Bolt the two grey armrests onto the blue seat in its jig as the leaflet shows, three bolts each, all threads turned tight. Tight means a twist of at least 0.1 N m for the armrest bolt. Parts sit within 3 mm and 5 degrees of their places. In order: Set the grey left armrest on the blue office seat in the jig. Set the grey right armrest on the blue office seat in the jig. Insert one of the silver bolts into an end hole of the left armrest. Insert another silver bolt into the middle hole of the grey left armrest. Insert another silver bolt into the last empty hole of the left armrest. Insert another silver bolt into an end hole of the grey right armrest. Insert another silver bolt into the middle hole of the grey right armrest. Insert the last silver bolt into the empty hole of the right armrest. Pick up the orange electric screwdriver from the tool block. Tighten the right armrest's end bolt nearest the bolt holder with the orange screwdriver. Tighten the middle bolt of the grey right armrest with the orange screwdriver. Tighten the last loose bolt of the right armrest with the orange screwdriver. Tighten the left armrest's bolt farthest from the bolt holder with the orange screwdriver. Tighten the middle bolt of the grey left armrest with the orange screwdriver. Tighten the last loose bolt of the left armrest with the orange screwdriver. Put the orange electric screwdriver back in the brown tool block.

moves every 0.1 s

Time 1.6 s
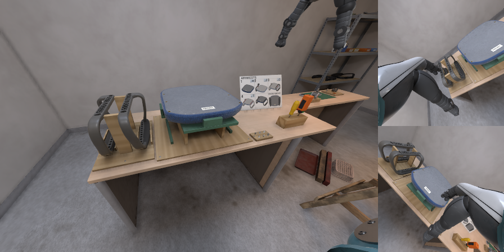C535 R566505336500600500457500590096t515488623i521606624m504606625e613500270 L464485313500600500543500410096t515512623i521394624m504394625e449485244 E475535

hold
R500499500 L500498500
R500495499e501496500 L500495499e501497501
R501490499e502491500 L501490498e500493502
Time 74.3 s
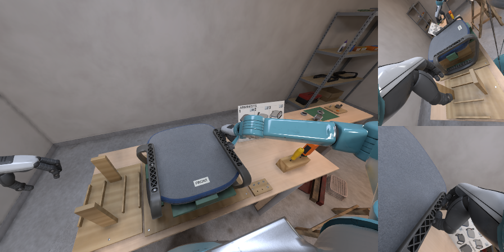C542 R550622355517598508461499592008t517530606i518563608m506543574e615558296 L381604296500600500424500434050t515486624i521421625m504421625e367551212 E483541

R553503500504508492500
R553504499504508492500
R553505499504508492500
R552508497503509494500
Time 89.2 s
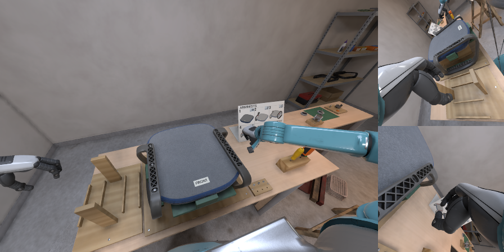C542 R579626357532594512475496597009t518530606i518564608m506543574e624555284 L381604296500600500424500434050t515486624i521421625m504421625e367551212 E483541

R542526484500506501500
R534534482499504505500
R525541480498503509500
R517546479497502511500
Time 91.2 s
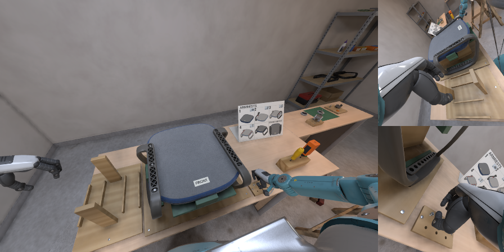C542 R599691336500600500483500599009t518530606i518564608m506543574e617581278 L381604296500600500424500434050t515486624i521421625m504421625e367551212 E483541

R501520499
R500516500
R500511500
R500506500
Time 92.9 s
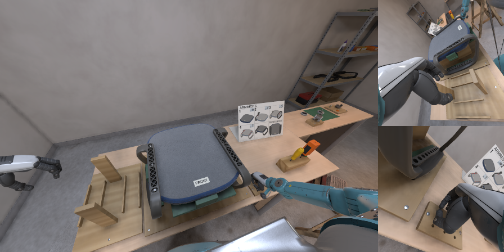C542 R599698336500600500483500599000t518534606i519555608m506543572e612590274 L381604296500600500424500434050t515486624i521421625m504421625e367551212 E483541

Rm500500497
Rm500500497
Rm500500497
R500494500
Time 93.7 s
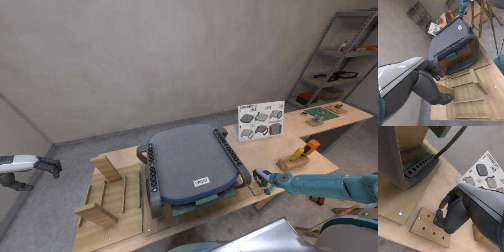C542 R599684336500600500483500599000t517534607i519555608m507544566e619577278 L381604296500600500424500434050t515486624i521421625m504421625e367551212 E483541

R500447502
R498446506501500497500
R495447511502500493500
R494448516503500490500
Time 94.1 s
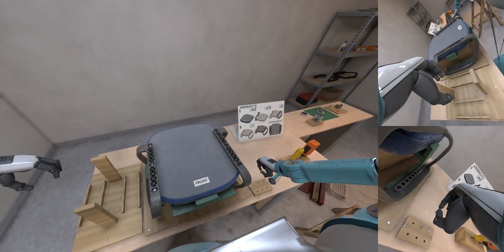C542 R598661340508600503483498599000t517534607i519555608m507544566e625558279 L381604296500600500424500434050t515486624i521421625m504421625e367551212 E483541

R493450519503500488500
R491450520503499487500
R489451520503499487500t501504498
R484452516503498489500
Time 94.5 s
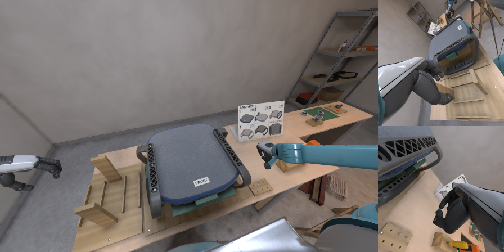C542 R594639348526596508482496598000t518535606i519555608m507544566e627550278 L381604296500600500424500434050t515486624i521421625m504421625e367551212 E483541

R477454510502497493500
R469461500500495499500
R461472489497493506500
R457484480495491511500
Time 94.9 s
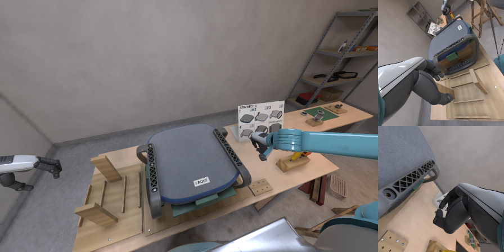C542 R580625346523597509474497596000t518535606i519555608m507544566e627547277 L381604296500600500424500434050t515486624i521421625m504421625e367551212 E483541

R457492476494491514500
R461501475493492514500
R464509477493493514500
R472516482495494511500
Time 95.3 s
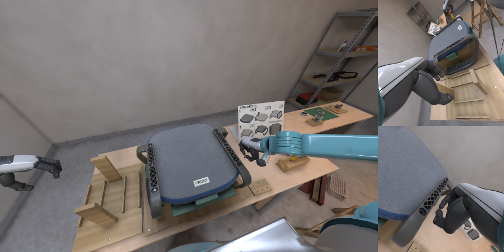C542 R565625337505600502464500593000t518535606i519555608m507544566e628547277 L381604296500600500424500434050t515486624i521421625m504421625e367551212 E483541

R486522490
R496519497499499502500
R499510500
R500502500
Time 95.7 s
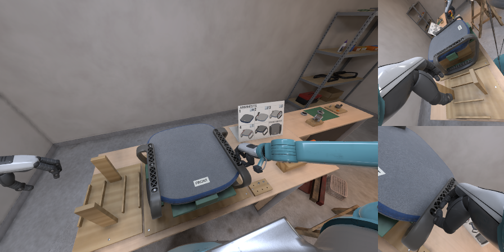C542 R561632334500600500461500592000t518535606i519555608m507544566e627551279 L381604296500600500424500434050t515486624i521421625m504421625e367551212 E483541

hold
hold
R500504500499500502500
R500507501499500504500
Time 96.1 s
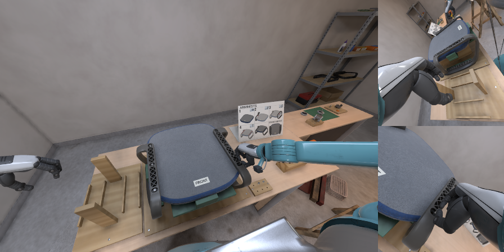C542 R561633334498600499461500592000t518535606i519555608m507544566e627551279 L381604296500600500424500434050t515486624i521421625m504421625e367551212 E483541

R500509500499500504500
R500509500
R500509500
R499508500
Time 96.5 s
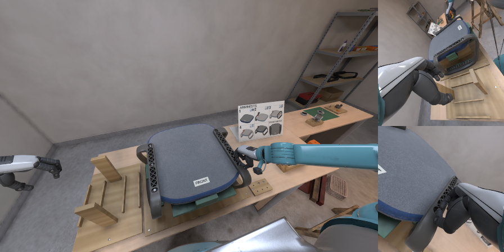C542 R560637334495600498461500592000t518535606i519555608m507544566e626552279 L381604296500600500424500434050t515486624i521421625m504421625e367551212 E483541

R500505500
hold
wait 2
Rt500502499i500498499
Rt499500500i500499500
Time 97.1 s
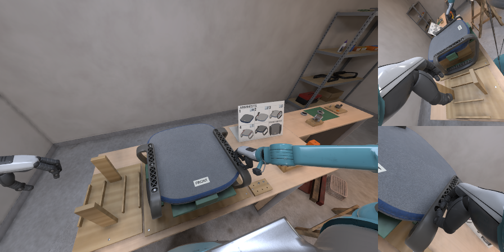C542 R560638334496600498461500592000t518535606i519555608m507544566e626553279 L381604296500600500424500434050t515486624i521421625m504421625e367551212 E483541

Rt500499500i500501500
Rt500498500i500502500
Rt501497500i500503500
Rt500498500i499505500m500499503
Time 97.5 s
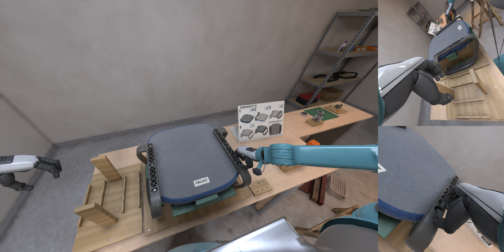C542 R560638334496600498461500592003t518533606i519556608m507544566e626553279 L381604296500600500424500434050t515486624i521421625m504421625e367551212 E483541

Rt500500501m500499505
Rt500501500m500500506
hold
hold
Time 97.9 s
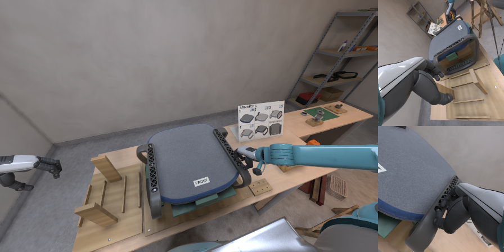C542 R560638334496600498461500592005t518533607i518561608m507543572e626553279 L381604296500600500424500434050t515486624i521421625m504421625e367551212 E483541

R500489500t500498500i500503500m500500502
R501476501
R509468506502502496500t500498500
R518469511503504492500
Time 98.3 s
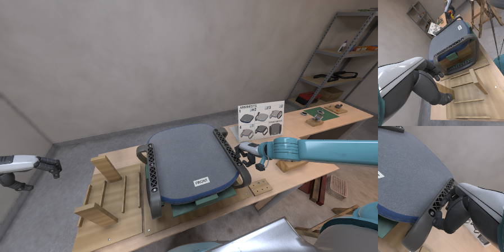C542 R562629335498600500462500593008t518531606i518564608m507544574e627548277 L381604296500600500424500434050t515486624i521421625m504421625e367551212 E483541

R527480517504505489500
R534494522505507486500
R538501525507508485500
R539504524507508485500
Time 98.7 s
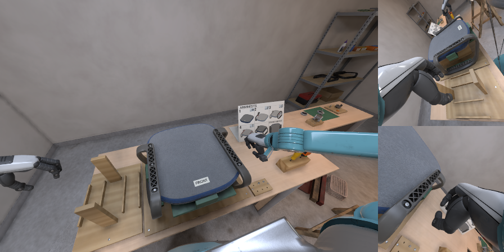C542 R576625344517598507471498596009t518530606i518564608m507544574e628546276 L381604296500600500424500434050t515486624i521421625m504421625e367551212 E483541

R540512519505507488500
R541522514504507492500
R538533505502505498500
R532540497500504503500
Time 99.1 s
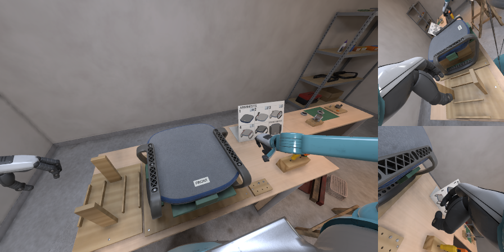C542 R594633350529595510480496598009t518530606i518564608m507544574e627548277 L381604296500600500424500434050t515486624i521421625m504421625e367551212 E483541

R525544489498502508500
R520546485497501511500
R518547483496500513500
R516547484496500513500
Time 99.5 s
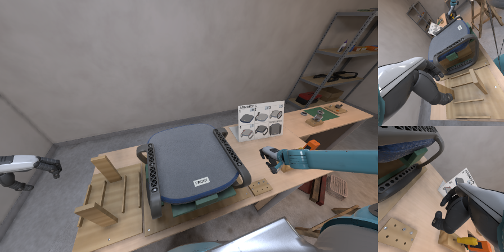C542 R603653345515599505483498598009t518530606i518564608m507544574e627552277 L381604296500600500424500434050t515486624i521421625m504421625e367551212 E483541

R514549485497500511500e493524508
R511550488498500509500e491532506
R506549493498500506500
R504549494498500503500
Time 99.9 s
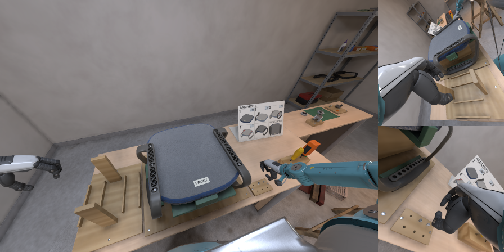C542 R607672340502600501482499598009t518530606i518564608m507544574e623566279 L381604296500600500424500434050t515486624i521421625m504421625e367551212 E483541

R502538498
R502527498
R501514500
hold
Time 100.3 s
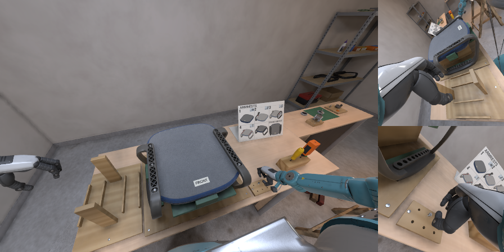C542 R608687339500600500483500598009t518530606i518564608m507544574e619580275 L381604296500600500424500434050t515486624i521421625m504421625e367551212 E483541

hold
hold
R499508501
R499517501
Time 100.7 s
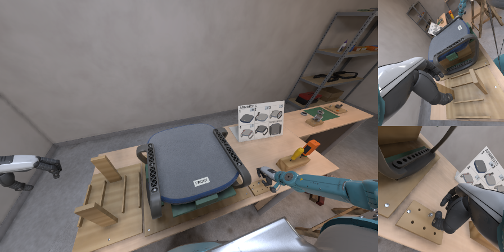C542 R607689339500600500482500598009t518530606i518564608m507544574e618581275 L381604296500600500424500434050t515486624i521421625m504421625e367551212 E483541

R499521500500501500500
R501520499
R501516500
R501513499500500500500
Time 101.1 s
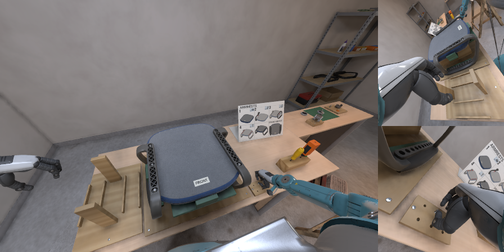C542 R607697339500600500483500599009t518530606i518564608m507544574e611593270 L381604296500600500424500434050t515486624i521421625m504421625e367551212 E483541

R500507500
hold
hold
hold
Rt500505500i501494500
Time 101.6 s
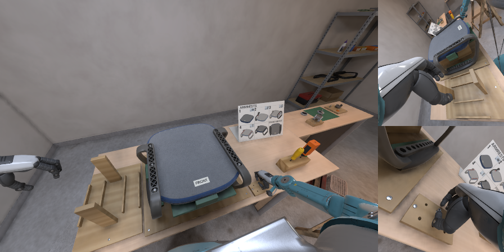C542 R608698339500600500483500599008t518531606i518564608m507544574e609596269 L381604296500600500424500434050t515486624i521421625m504421625e367551212 E483541

hold
Ri500494499
Ri500494499
Rt500501500
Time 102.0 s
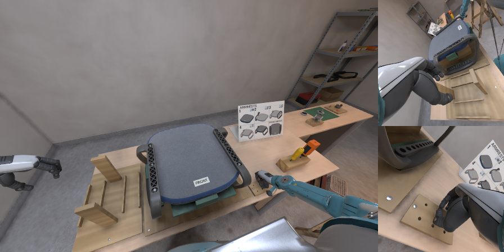C542 R608698339500600500483500599000t518535607i519556608m507544574e609596269 L381604296500600500424500434050t515486624i521421625m504421625e367551212 E483541

Rt500499500i500499500
Rt500500499i500499499m500500499
Rt500501498i500498498m500500497
Rt500503499i501496499
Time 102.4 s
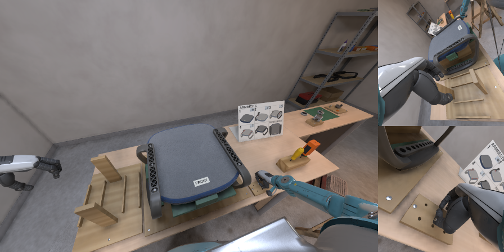C542 R608698339500600500483500599000t518534606i519555608m507544572e609596269 L381604296500600500424500434050t515486624i521421625m504421625e367551212 E483541

Rm500500497
Rm500500497
Rm500500497
Rt500503498m500500497
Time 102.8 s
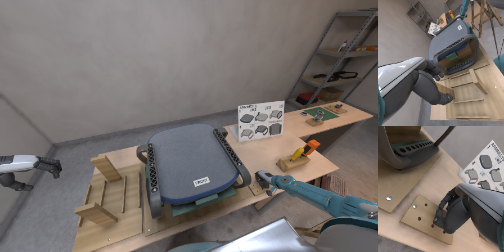C542 R608698339500600500483500599000t518534607i519555608m507544569e609596269 L381604296500600500424500434050t515486624i521421625m504421625e367551212 E483541

R500500500t500502499i500499499m500500499
R500498499t500500501i499500500m500500502
Rt500499500i500501500
Rt500498500i500502500
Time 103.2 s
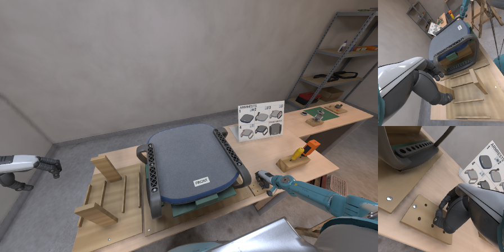C542 R607697339500600500483500599001t518534607i519555608m507544570e610595269 L381604296500600500424500434050t515486624i521421625m504421625e367551212 E483541

Rt500495501i500507500m500500502
Rt500495500i499508500m500500502
Rt500498499m500500503
hold
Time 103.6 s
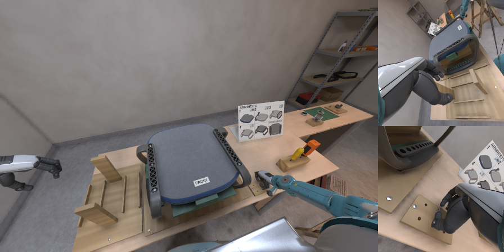C542 R608697338500600500483500599009t518530607i518563608m507544573e610595269 L381604296500600500424500434050t515486624i521421625m504421625e367551212 E483541

hold
R500502501i500500499m499500501
R500503501
R500503500m500500501
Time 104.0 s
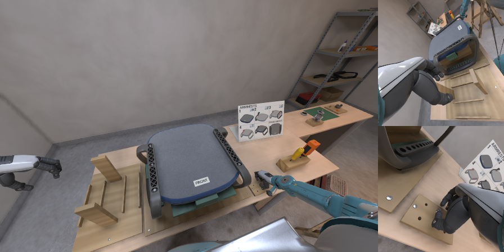C542 R608698339500600500483500599009t518530606i518563608m506543574e609596269 L381604296500600500424500434050t515486624i521421625m504421625e367551212 E483541

hold
hold
hold
Rt500505500i500495500
hold
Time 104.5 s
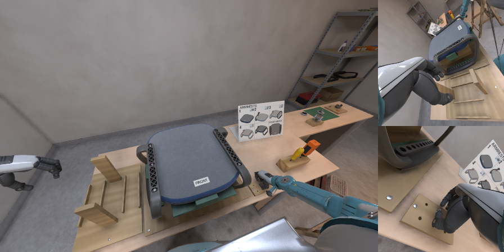C542 R608699339500600500483500599007t518531606i518562608m506543574e608597269 L381604296500600500424500434050t515486624i521421625m504421625e367551212 E483541

Ri500495500
Rt500502500i501495500
Ri501495500
Ri500500501
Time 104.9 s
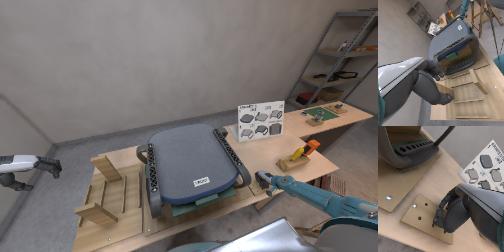C542 R608698339500600500483500599000t518534607i519556608m506543574e609596269 L381604296500600500424500434050t515486624i521421625m504421625e367551212 E483541

Rt500500499i500499499m500500499
Rt500501498m500500497
Rt500502498i500496498
Rt500502499m500500497
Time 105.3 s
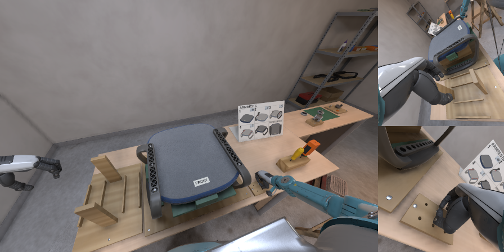C542 R608698339500600500483500599000t517535605i519556608m507544572e609596269 L381604296500600500424500434050t515486624i521421625m504421625e367551212 E483541

Rm500500497
Ri500498499m500500497
Rt500501500m500500497
R500495501m500500499
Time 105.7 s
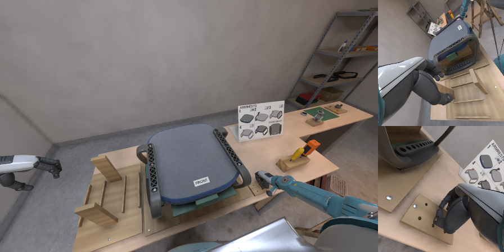C542 R608698339500600500483500599000t517535606i519556608m507544568e609596269 L381604296500600500424500434050t515486624i521421625m504421625e367551212 E483541

R499485501
R498475502t500502499
R499471500
R501469499
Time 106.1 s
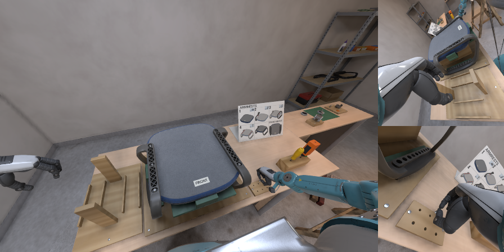C542 R607688339500600501483500599000t517535606i519555608m507544568e617583275 L381604296500600500424500434050t515486624i521421625m504421625e367551212 E483541

R500464499
R498455501500499499500
R496450504501500497500i501497499
R493449507501500494500t501503499m500500499
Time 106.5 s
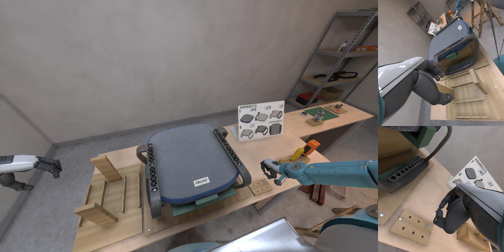C542 R606668341504600502483498599000t518535606i519555608m507544568e624562280 L381604296500600500424500434050t515486624i521421625m504421625e367551212 E483541

R489450510502500492500
R486452514503500489500i500497499
R484453516503500488500
R482453518503499487500
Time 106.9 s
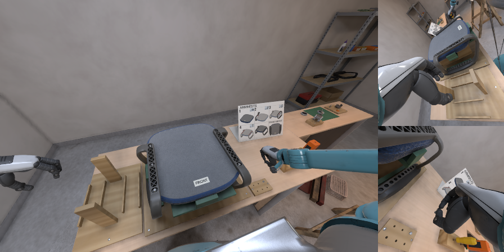C542 R601647347520598507483497599000t518535606i519555608m507544567e627551277 L381604296500600500424500434050t515486624i521421625m504421625e367551212 E483541

R479455518503499488500
R475457518502498491500
R469462518501497495500
R463469518499495499500i500498499
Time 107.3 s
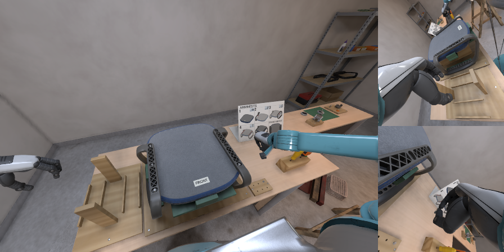C542 R589629355530595510479496598000t518535606i519555608m507544567e626550279 L381604296500600500424500434050t515486624i521421625m504421625e367551212 E483541

R457477517498494504500m500500501
R453484515496493509500t500502499
R451491513495493512500
R450495512494493513500
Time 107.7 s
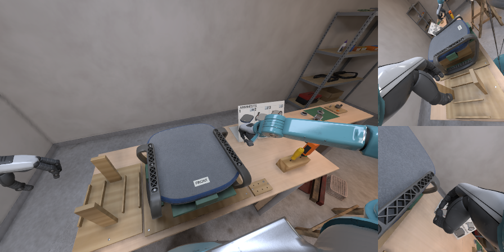C542 R571624360519598507471499596000t518535606i519555608m507544568e622554287 L381604296500600500424500434050t515486624i521421625m504421625e367551212 E483541

R453502511495493513500
R457509510495493513500
R469516507496495510500
R484521503498497505500
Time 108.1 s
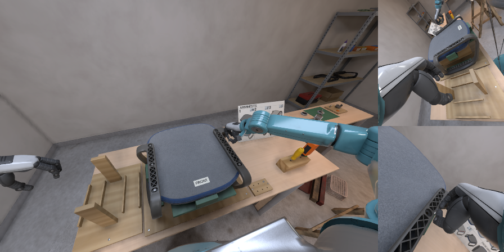C542 R552628363501600500462500592000t518535606i519555608m507544568e615560295 L381604296500600500424500434050t515486624i521421625m504421625e367551212 E483541

R496519500
R500509500
hold
hold
R500500500
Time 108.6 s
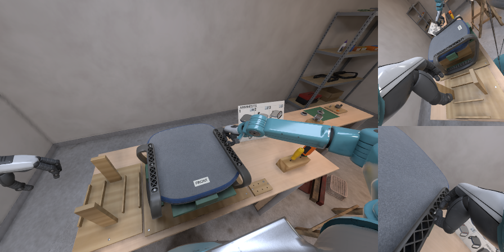C542 R551632363500600500461500592000t518535606i519555608m507544568e614562296 L381604296500600500424500434050t515486624i521421625m504421625e367551212 E483541

R501501500501500501500
R500503500502500503500
R500504500503500505500
R500505500504500505500
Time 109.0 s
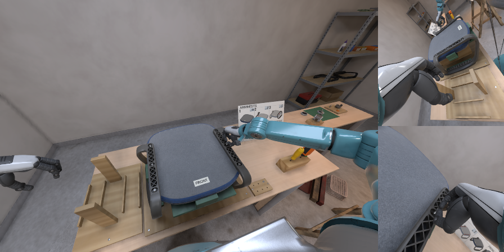C542 R551633364495600503461495592000t518535606i519555608m507544568e615563294 L381604296500600500424500434050t515486624i521421625m504421625e367551212 E483541

R500506500503500504500
R500508499502500502500e501500499
R501509499501500501500
R500509500
